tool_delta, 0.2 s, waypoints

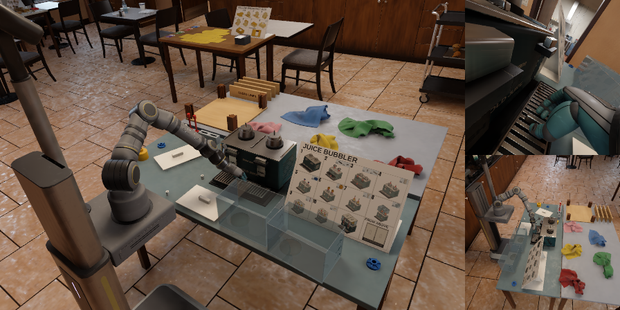R -29 956 1221, 21 95 25, 78 -1 -62, 20, tips 13 23 104, 18 55 105, 4 56 106. Base. Camera 1005, -4 55 83, 100 7 0

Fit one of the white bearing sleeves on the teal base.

R503497483500500500504t500498500i500502500m500502499
